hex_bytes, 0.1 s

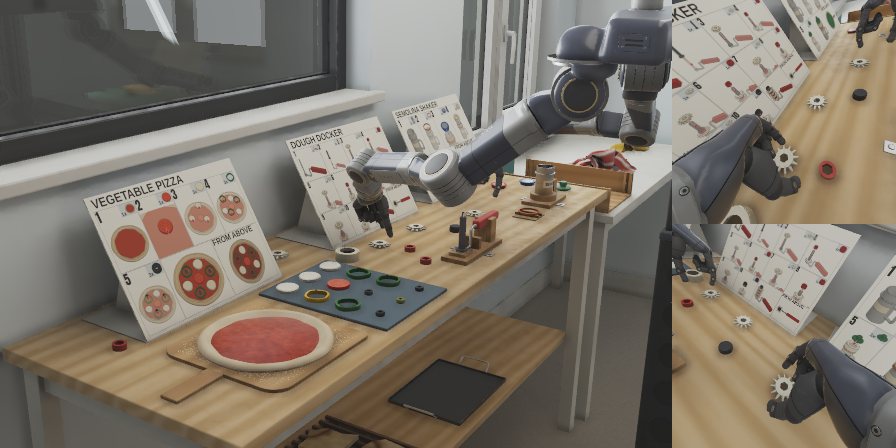R 414 637 2284, -10 94 -34, -96 0 29, 35, tips 15 12 124, 15 81 126, 7 43 74, -10 40 66, -21 39 59. L 125 656 2017, 34 94 7, 22 -1 -97, 35, tips 15 -12 124, 15 -81 125, 6 -44 74, -10 -40 66, -21 -39 60. Base. Camera 713, 0 31 95, 100 0 0

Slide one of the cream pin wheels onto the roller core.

7B28078447F67F3808A2A800800800800800800800800800800800800800800800800800800800800800A29800800800800800800800800800800800800800800800800800800
